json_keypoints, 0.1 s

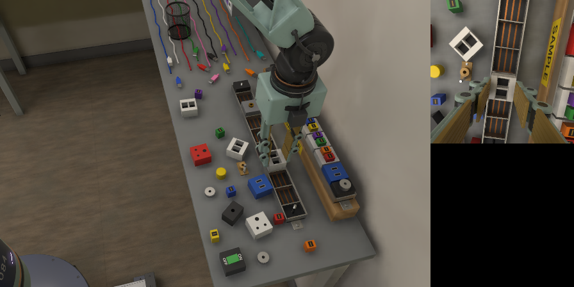R 826 53 59, 0 0 -100, 100 0 0, 43. Base. Camera 532 -459 817, 16 60 -78, 97 -25 1
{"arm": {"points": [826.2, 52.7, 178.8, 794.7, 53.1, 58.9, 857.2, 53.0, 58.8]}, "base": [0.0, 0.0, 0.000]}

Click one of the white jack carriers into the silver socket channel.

{"arm": {"points": [825.9, 52.9, 167.0, 799.3, 53.3, 47.0, 852.2, 53.2, 46.9]}, "base": [0.2, 0.0, 0.000]}
